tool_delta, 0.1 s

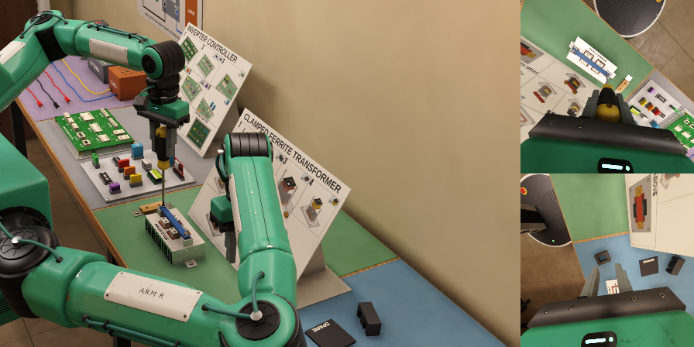R 6 741 1019, -1 100 1, 87 0 50, 30. L -177 704 1349, -1 100 0, -84 -1 55, 31. Camera 922, 3 49 87, 100 -6 0

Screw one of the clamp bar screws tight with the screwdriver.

R500500500500500500500 L499501503501500563469
